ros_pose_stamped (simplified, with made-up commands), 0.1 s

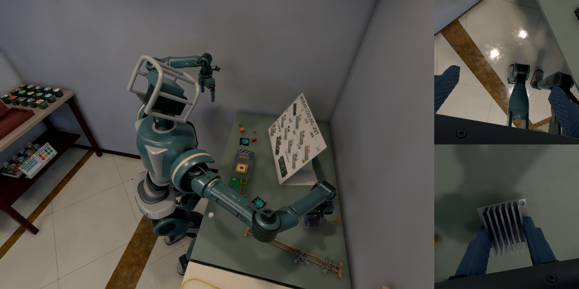R 442 -524 59, -1 -1 -100, -87 50 0, 39. L 385 288 280, 0 0 -100, 0 -100 0, 110. Base. Camera -154 -761 1011, 35 63 -69, 86 -51 -2
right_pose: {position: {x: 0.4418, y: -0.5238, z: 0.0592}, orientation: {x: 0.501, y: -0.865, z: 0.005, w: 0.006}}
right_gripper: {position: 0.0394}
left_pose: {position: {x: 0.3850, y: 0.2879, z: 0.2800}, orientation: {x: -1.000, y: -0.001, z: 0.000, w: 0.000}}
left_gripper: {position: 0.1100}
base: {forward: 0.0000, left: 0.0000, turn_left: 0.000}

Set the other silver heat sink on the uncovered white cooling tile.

right_pose: {position: {x: 0.4327, y: -0.4759, z: 0.0792}, orientation: {x: 0.564, y: -0.826, z: 0.001, w: 0.006}}
right_gripper: {position: 0.0012}
left_pose: {position: {x: 0.3850, y: 0.2878, z: 0.2802}, orientation: {x: -1.000, y: 0.000, z: -0.001, w: 0.000}}
base: {forward: 0.0001, left: 0.0003, turn_left: 0.000}
